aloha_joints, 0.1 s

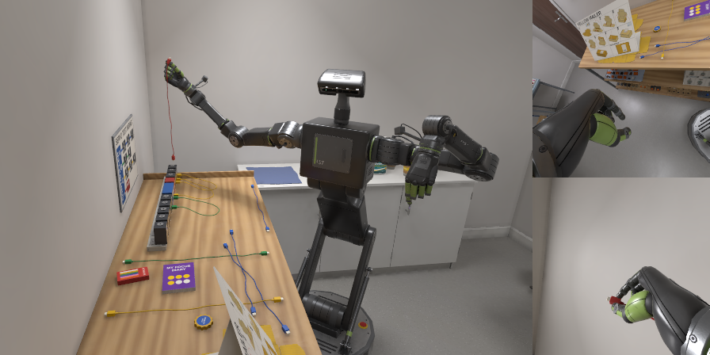R joints -34 71 108 57 138 -36 20, 143 -817 649, 72 23 66, 3 -95 30, 2, tips 17 34 125, 16 58 125, 6 45 63, -10 43 56, -22 42 51. L joints 99 80 -65 112 95 -99 29, 375 363 337, -24 -1 -97, -97 10 23, 7, tips 15 -31 125, 16 -62 126, 6 -44 74, -10 -40 65, -22 -39 59. Torso joints 439. Base. Camera 1512 503 781, -81 -46 -35, -50 86 3
[1.735, 1.390, -1.143, 1.957, 1.663, -1.727, 0.502, 0.07, 0.015, -0.031, 0.125, 0.016, -0.062, 0.126, 0.006, -0.044, 0.074, -0.010, -0.040, 0.065, -0.022, -0.039, 0.059, -0.602, 1.242, 1.889, 0.998, 2.412, -0.626, 0.350, 0.02, 0.017, 0.034, 0.125, 0.016, 0.058, 0.125, 0.006, 0.045, 0.063, -0.010, 0.043, 0.056, -0.022, 0.042, 0.051, 0.439, 0.000, 0.000, 0.000]

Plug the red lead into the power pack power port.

[1.737, 1.389, -1.142, 1.960, 1.664, -1.729, 0.505, 0.07, 0.016, -0.030, 0.125, 0.015, -0.062, 0.125, 0.006, -0.044, 0.074, -0.010, -0.040, 0.065, -0.021, -0.039, 0.059, -0.601, 1.243, 1.891, 0.992, 2.412, -0.629, 0.348, 0.00, 0.017, 0.045, 0.121, 0.018, 0.047, 0.121, 0.006, 0.045, 0.063, -0.011, 0.043, 0.056, -0.022, 0.042, 0.051, 0.439, 0.045, 0.039, -0.044]
